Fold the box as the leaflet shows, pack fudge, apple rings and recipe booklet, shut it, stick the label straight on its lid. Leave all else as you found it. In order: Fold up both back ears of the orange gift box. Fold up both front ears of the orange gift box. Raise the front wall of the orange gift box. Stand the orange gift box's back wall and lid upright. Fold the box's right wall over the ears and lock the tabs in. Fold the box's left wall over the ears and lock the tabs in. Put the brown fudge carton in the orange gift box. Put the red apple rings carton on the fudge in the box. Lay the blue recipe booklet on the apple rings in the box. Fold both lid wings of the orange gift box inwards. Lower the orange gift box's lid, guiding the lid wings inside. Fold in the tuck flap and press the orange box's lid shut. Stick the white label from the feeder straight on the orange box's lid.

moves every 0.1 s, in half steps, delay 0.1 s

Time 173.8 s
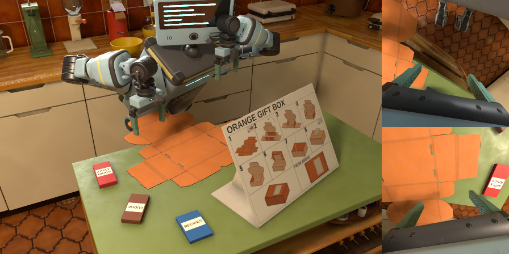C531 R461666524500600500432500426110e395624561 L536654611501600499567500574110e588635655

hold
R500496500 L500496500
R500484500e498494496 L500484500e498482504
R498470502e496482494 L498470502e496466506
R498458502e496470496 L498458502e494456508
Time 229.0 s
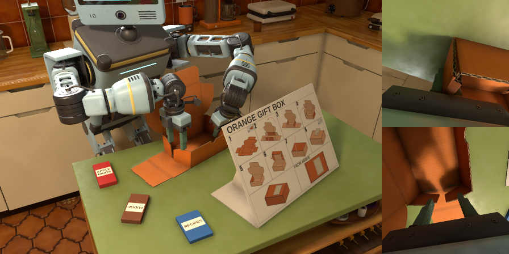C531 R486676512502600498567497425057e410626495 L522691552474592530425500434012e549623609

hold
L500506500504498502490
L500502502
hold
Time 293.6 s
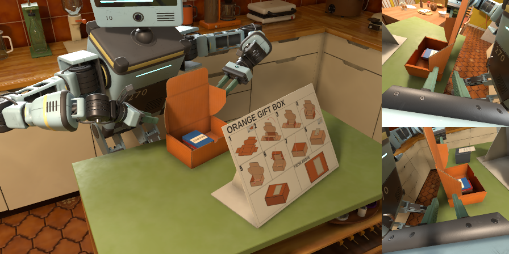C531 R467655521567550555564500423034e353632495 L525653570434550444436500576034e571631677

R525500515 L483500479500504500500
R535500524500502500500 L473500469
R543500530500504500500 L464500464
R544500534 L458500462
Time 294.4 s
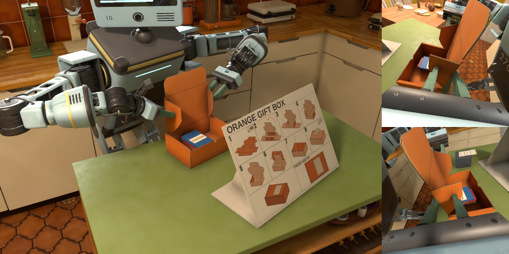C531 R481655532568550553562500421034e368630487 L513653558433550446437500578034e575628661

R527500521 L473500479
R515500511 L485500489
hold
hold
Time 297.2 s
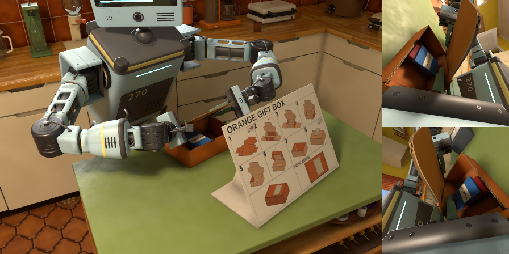C531 R495664524544531584537580452008e393646482 L515662542408531477462420547008e575636631

L500510498
hold
hold
R502500498502500498500 L500500500500500500500
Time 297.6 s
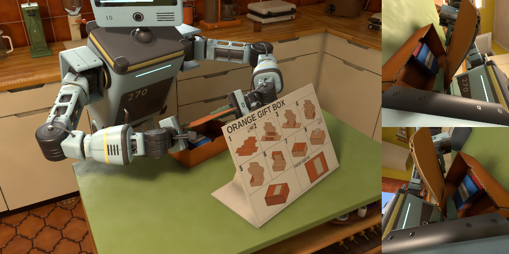C531 R496666524542528586533584456008e395650483 L516663541406528479466416542008e574638629

hold
L500500500498500500497
L500500500498502500497
L500500500498502500508
hold
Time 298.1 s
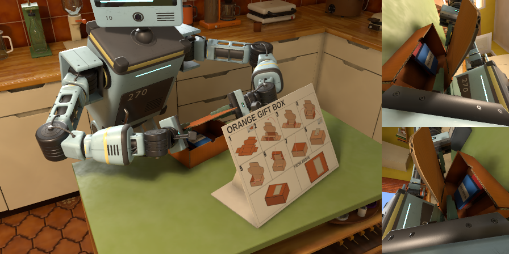C531 R496666524542528586533584457008e396650483 L516663541406528479465416542008e574638629

hold
L500500500500500500500
hold
L510498504498502502500
L524494507
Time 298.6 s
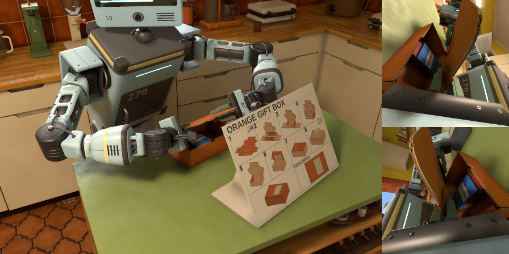C531 R496665524542528586533584457008e396650483 L516663541406528479465416542016e574638629

L541490510
L551484512500500498500
L557476511496502494500
R500502500500500500497 L555464509489504486500
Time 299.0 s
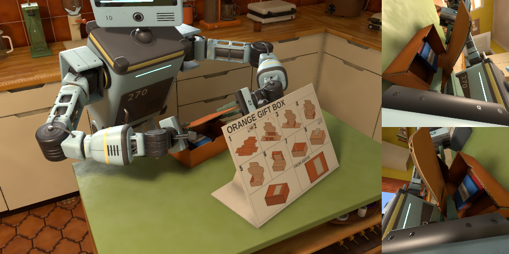C531 R496665524542528586533584457008e396650483 L524661543406528479466416543016e575638631

R500502500500500500497 L538448504477508471500
R500502500500500498497 L520432499464512454500e499434512
L502432490455514446500e496432504
L491442478453514444500e492436498
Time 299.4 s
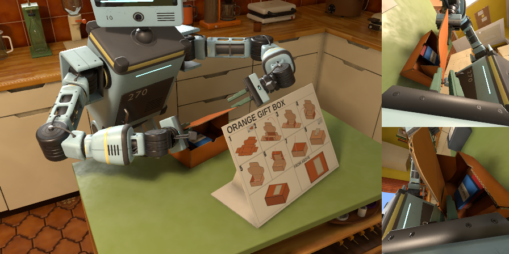C531 R496665524542528586533584457008e396650483 L532651544413543478453434558016e575629633

L476466465457514446500
L466480454460512448500
L468494459468508461500
L479496473479506475500
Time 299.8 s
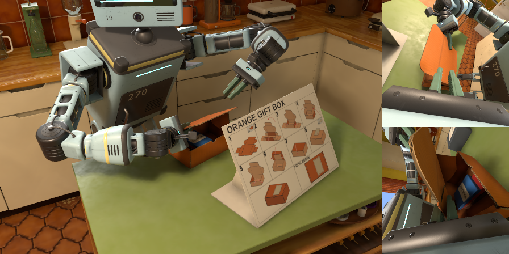C531 R496665524542528586533584457008e396650483 L528642537433567468442480579016e573617631

L489498488
L496500496498500496500
hold
hold
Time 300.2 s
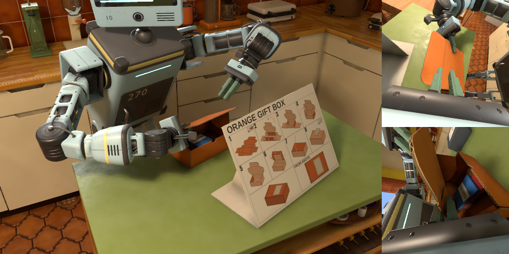C531 R496665524542528586533584457008e396650483 L525641534440571463442494581016e572615629

L487502487500500502484
L471506471
L446512450
L429514435e473488427
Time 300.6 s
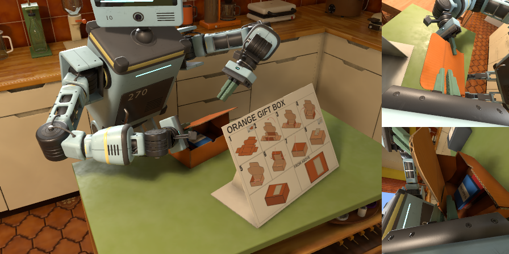C531 R496665524542528586533584456008e396650483 L522642531440570463442494582000e571615626

L429514435e469486429
L441512445
L474514461
L505516474
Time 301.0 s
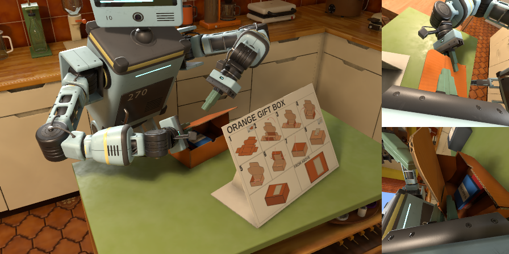C531 R496665524543528586533584457008e396650483 L507645518440571463443494582000e565613611

L515518481
L513522483
L511526485500500498500
L511532487
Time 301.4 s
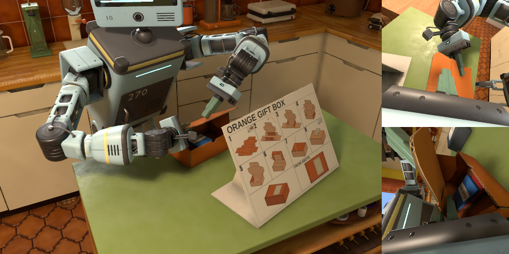C531 R496665524543528586533584457008e396650483 L509649513439570463443494582000e564616607

L510536492
L506540498
L498542506
L490542510
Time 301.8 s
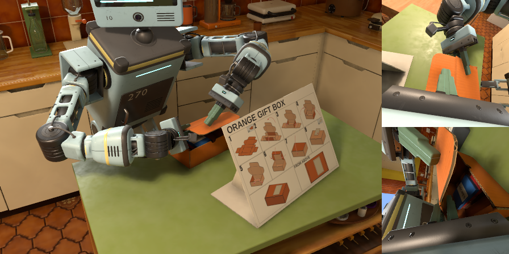C531 R496667523542528586531585457008e396650483 L510655511440570462442494582000e564620606

R500490500500500494500 L487540515
L485536521
L483530521
L485524521
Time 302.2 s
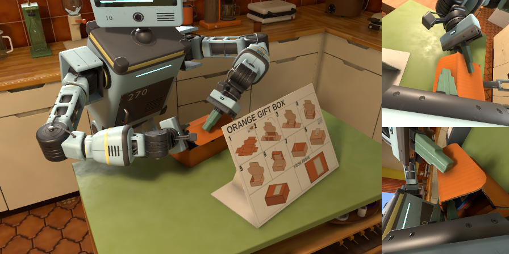C531 R496667524541529587532584457009e396650483 L508661513440570461442495581000e565622608

L489520517
R504496494502502496500
R506500492506502502500 L496514502
R506506490512504505500e504520504 L500518498
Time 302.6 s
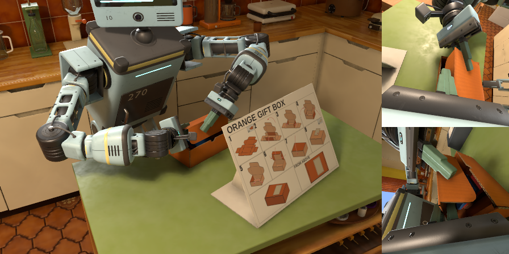C531 R496666524541528587533585458008e396651483 L507663516440570461442495581000e566623609

R507510488516504509500e506532508 L502522496
R507514488519504511500e510538510 L504522494
R507516488519504511500e510538510 L504520494
R506518490517502513497e509540512 L502520496
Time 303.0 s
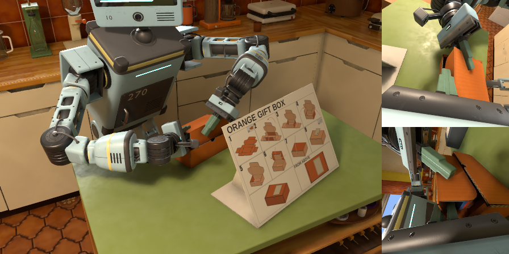C531 R497668523539522589526591467008e398656484 L508666514440570462442495581000e566624608

R504512492510502508500e504526508 L500512500
R504506494504504502497
R502504494502504500500
L496498502
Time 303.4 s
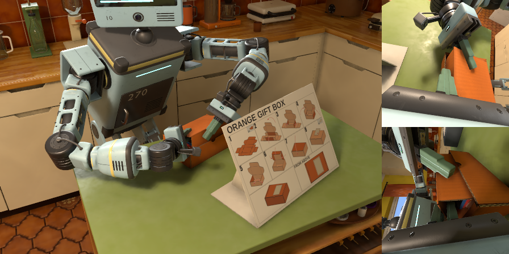C531 R497670523538517591520594474008e400661486 L509669513440571462442495581000e566626607

hold
R502504496502502500497
hold
R502504496502504500497
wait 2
R502504496500502500500 L502488498
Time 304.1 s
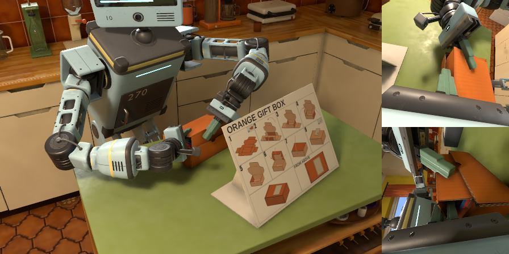C531 R497670523539517591520594474008e399661486 L509669513440571462442495581000e566626607

L510472496e498486500
L522450509e505472518
L529438531
L513448553500498502500
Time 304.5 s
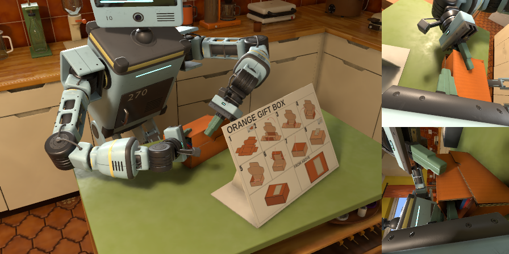C531 R497670522539517590520594474008e399661486 L511664513440571463442494581000e566623608

L487474571
L465496576500496500500
L454514576500494500500
L457528564e510488542
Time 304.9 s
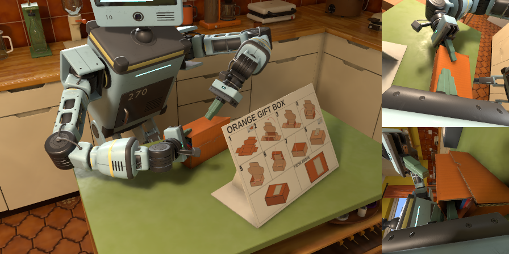C531 R497670522539517590520594474008e399661486 L510657527441571461441494580000e570618621

L468534546502498500500
L483536523
L494534506
L500528498
